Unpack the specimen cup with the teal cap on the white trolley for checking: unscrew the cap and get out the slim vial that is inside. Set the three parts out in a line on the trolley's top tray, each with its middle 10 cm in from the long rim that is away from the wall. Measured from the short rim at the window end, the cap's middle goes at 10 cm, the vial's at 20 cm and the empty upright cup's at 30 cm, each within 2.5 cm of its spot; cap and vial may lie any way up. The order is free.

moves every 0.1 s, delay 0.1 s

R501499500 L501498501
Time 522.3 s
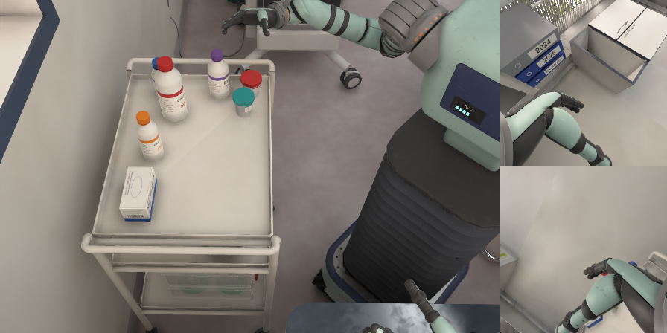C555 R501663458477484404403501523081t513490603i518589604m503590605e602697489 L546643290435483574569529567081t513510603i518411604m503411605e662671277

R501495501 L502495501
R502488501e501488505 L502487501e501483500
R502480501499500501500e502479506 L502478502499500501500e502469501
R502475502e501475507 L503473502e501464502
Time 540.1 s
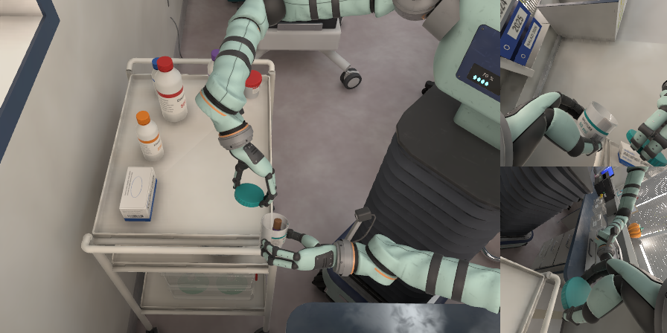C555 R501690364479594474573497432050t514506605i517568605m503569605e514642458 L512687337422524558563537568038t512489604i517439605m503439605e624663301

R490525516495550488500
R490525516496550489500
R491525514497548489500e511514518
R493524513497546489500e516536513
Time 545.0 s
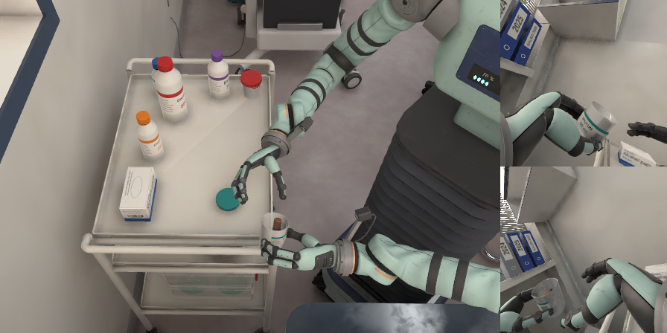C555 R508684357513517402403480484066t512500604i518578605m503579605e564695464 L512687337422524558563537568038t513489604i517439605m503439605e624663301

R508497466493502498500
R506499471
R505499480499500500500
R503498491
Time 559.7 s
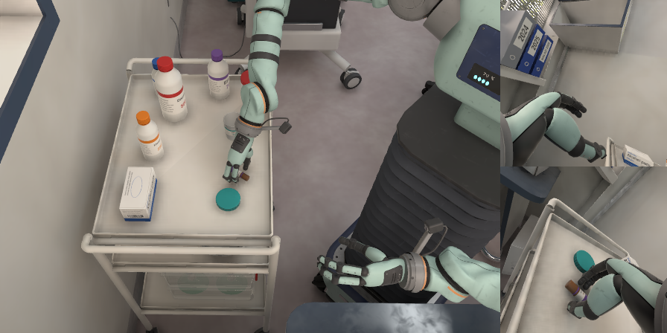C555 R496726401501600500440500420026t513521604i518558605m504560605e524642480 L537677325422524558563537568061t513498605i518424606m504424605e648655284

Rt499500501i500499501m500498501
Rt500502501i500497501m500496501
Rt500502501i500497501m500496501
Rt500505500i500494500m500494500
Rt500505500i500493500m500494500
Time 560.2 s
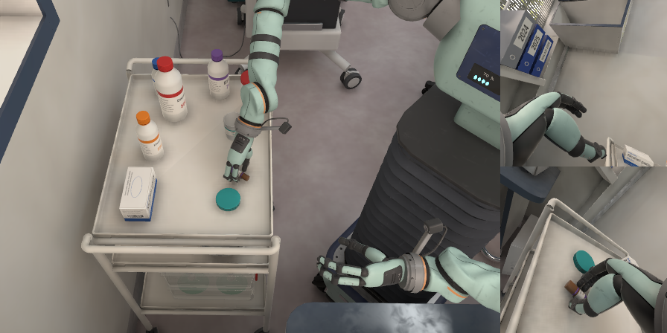C555 R496726401500600500440500420021t513523605i518555606m504556606e524642480 L537677325422524558563537568061t513498605i518424606m504424605e648655284

Rt500505500i500493500m500494500
Rt500505500i500493500m500494500
Rt500500499i500499499
Rt500506498i500495498m500498498
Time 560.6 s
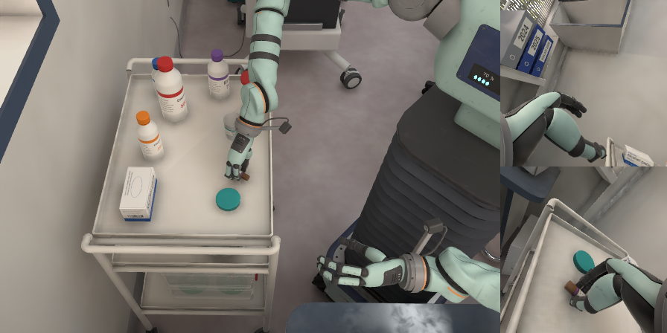C555 R496726401500600500440500420012t513526605i518550607m504551606e524642480 L537677325422524558563537568061t513498605i518424606m504424605e648655284

Rt501511497i500494497m500498498
Rt501514496i499492497m500498498
hold
R501497501m500497499
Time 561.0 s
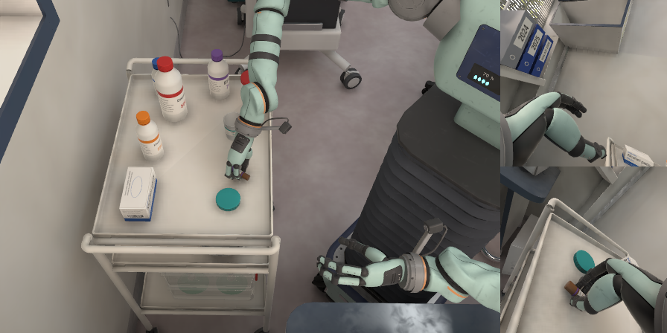C555 R496726401500600500440500420010t513526605i518549605m504550605e524642480 L537677325422524558563537568061t513498605i518424606m504424605e648655284

R498490503
R494485506
R489491512
R486500516
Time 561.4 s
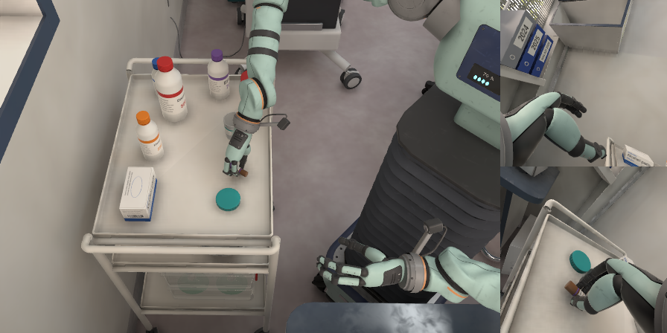C555 R494723403500600500440500420010t513526605i517549605m504550605e524637481 L537677325422524558563537568061t513498605i518424606m504424605e648655284

R490507511
R497509504
R500505501
hold
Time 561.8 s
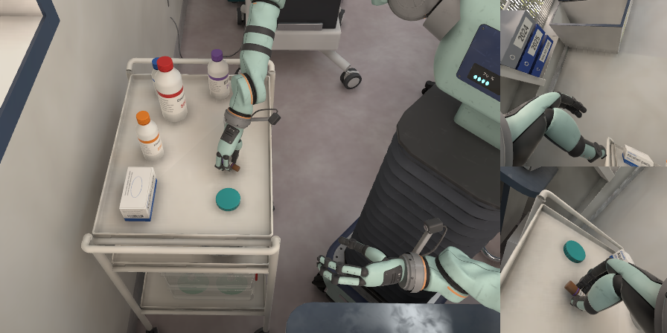C555 R490726407501600500440500420010t513526605i517549605m504550605e524638481 L537677325422524558563537568061t513498605i518424606m504424605e648655284

R502499500
hold
Rt501508497i500495498m500498499
Rt500502500i500498500m500499500
Rt500499500i500501500m500501500
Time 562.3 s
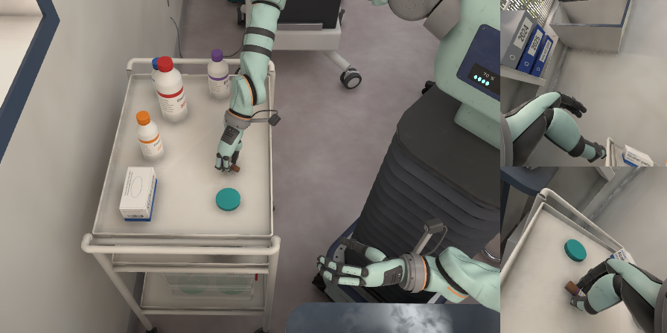C555 R490726407500600500440500420010t512527604i517549605m504550605e524638481 L537677325422524558563537568061t513498605i518424606m504424605e648655284

Rt500499500
Rt500498500i500502500m500502500
Rt500498500i500503500m500503500
Rt501494500i500509500m500507500
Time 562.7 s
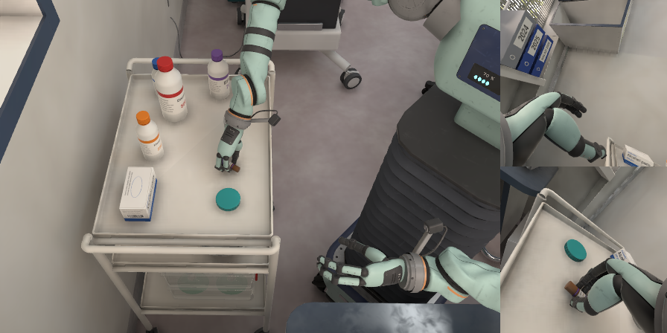C555 R490726407500600500440500420013t512525605i517550605m504551605e524638481 L537677325422524558563537568061t513498605i518424606m504424605e648656284

Rt501489500i500514500m500510500
Rt501489500i500514499
Rt500491499i500510499
Ri500504499
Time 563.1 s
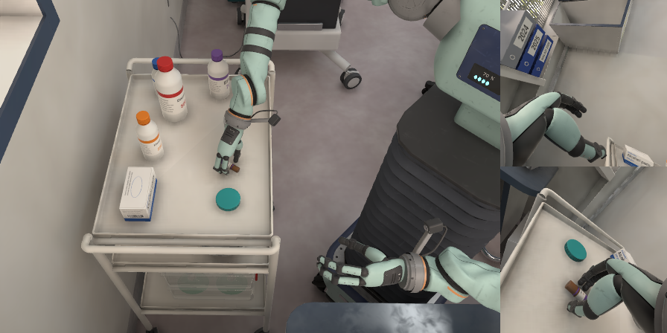C555 R490726407500600500440500420035t513515604i517564605m504560605e524638481 L537677325422524558563537568061t513498605i518424606m504424605e648655284

Rt500499500i500498501m500502500
Rt500504500i500496501
Rt500505501i500496501
Ri501496500
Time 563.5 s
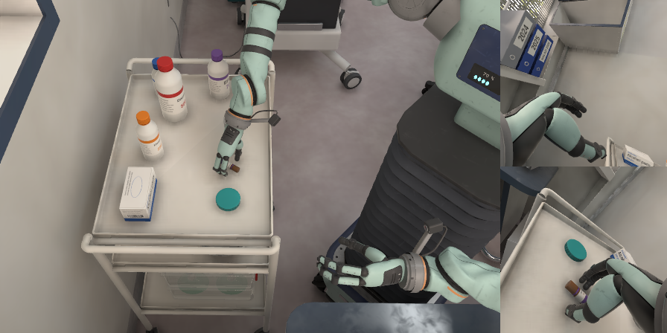C555 R490726407500600500440500420038t513513604i517565605m504562605e524638481 L537677325422524558563537568061t513498605i518424606m504424605e648655284

hold
R501496500500500501500i500497500m500499500
R501487500500500502500t500504499i500497499
R503475501499500504500t500501500i500501500
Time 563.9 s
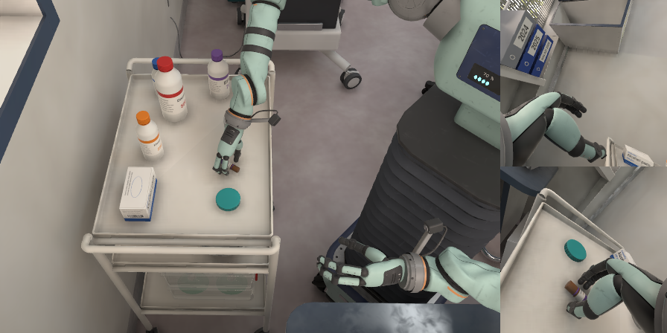C555 R490726407500600500440500420033t513516605i518561605m504562605e524638481 L537677325422524558563537568061t513498605i518424606m504424605e648656284

R506463502497500509500
R510455504496500513500
R516452506494500516500t500499500
R518455506494500518500e514470516
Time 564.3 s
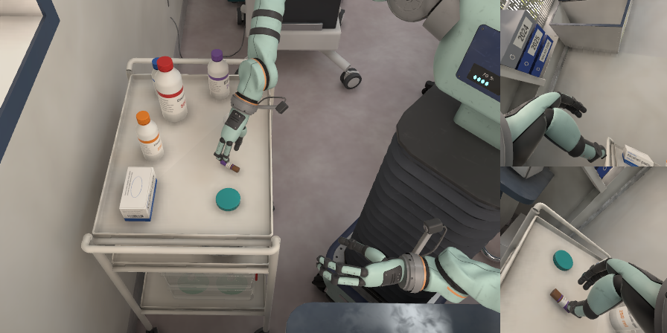C555 R491711408487599496441489420031t513518605i518562605m504561605e528629488 L537677325422524558563537568061t513498605i518424606m504424605e648656284

R515465504495500515500e509475508
R511476502496500511500
R506488501
R502496500499500501500
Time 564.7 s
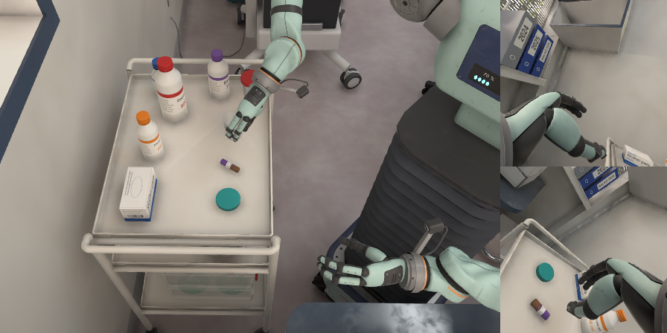C555 R497696409466593489445471422032t513517605i518562605m504561605e533618492 L537677325422524558563537568061t513498605i518424606m504424605e648656284

hold
hold
R502498501
hold
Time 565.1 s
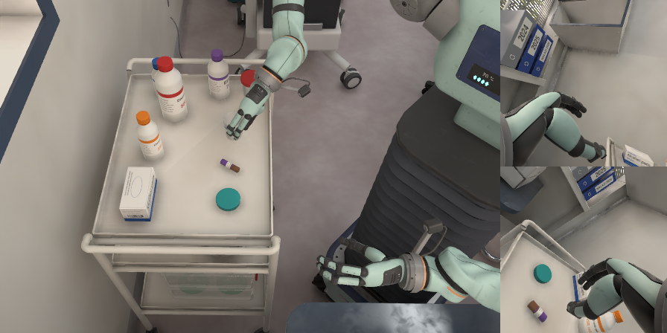C555 R497695409465593489445470422032t513517605i518562605m504561605e533618492 L537677325422524558563537568061t513498605i518424606m504424605e648656284

hold
hold
hold
hold
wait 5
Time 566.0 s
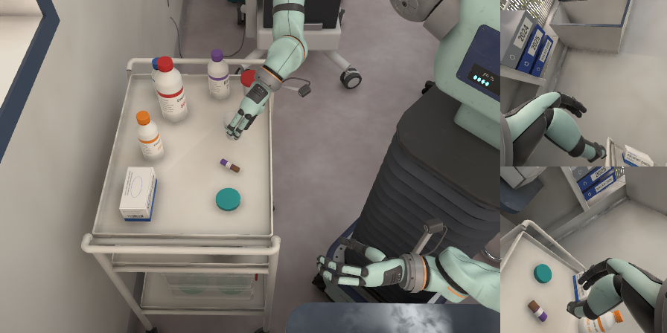C555 R497695409465593489445470422032t513517605i518562605m504561605e533618492 L537677325422524558563537568061t513498605i518424606m504424605e648656284

hold
hold
hold
hold
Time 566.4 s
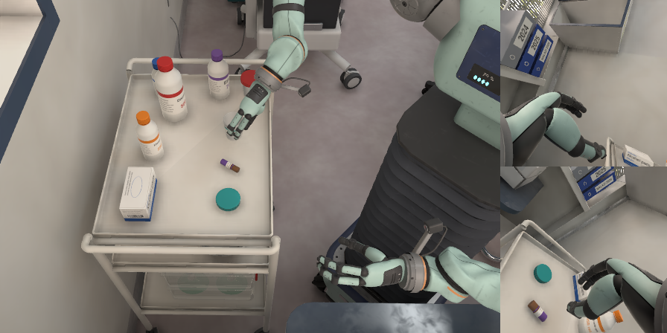C555 R497695409465593489445470422032t513517605i518562605m504561605e533618492 L537677325422524558563537568061t513498605i518424606m504424605e648656284

done
